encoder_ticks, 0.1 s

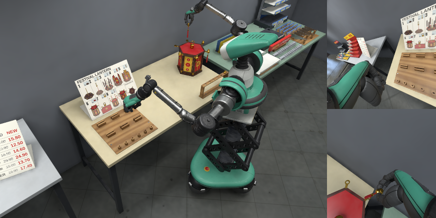R joints 130 59 -105 59 87 -73 18, 621 -503 374, 0 1 -100, 95 -31 0, 10, tips 16 36 123, 24 60 125, 6 62 126, -10 43 56, -21 42 51. L joints 112 87 -80 91 73 -81 28, 495 552 329, 1 0 -100, -90 -44 -1, 0, tips 21 -44 80, 17 -46 124, 6 -44 74, -10 -40 67, -22 -39 60. Torso joints 223. Base. Camera -113 1374 1323, 32 -64 -69, -88 -47 3
3525,2714,858,2718,3038,1214,2247,10,16,36,123,24,60,125,6,62,126,-10,43,56,-21,42,51,3327,3043,1141,3085,2884,1127,2364,0,21,-44,80,17,-46,124,6,-44,74,-10,-40,67,-22,-39,60,223,0,0,2048

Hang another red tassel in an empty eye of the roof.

3501,2676,847,2635,2997,1222,2307,0,16,45,120,23,57,124,6,55,123,-10,43,56,-21,41,51,3327,3043,1141,3085,2884,1127,2364,0,22,-44,80,17,-48,124,6,-44,74,-10,-40,66,-22,-39,60,223,0,0,2048
